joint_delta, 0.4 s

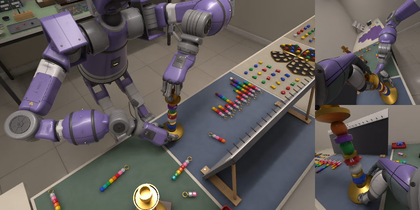R joints 83 55 -76 121 44 -31 81, 466 -20 22, -12 70 -70, 98 18 1, 41, tips 18 8 124, 16 85 125, 6 43 73, -10 41 64. L joints 137 39 -86 111 104 -61 3, 459 -1 227, 0 0 -100, -33 94 0, 23, tips 15 -27 125, 24 -64 126, 6 -67 126, -10 -40 66. Torso joints 343. Base. Camera 797 -315 666, -54 40 -74, 62 78 -3

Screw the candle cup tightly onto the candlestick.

R500497495495504498496499t497501500i499500500m500500500r500500500 L481494518475537483413481t502475492i498512496m499514494r500500497 B500500500
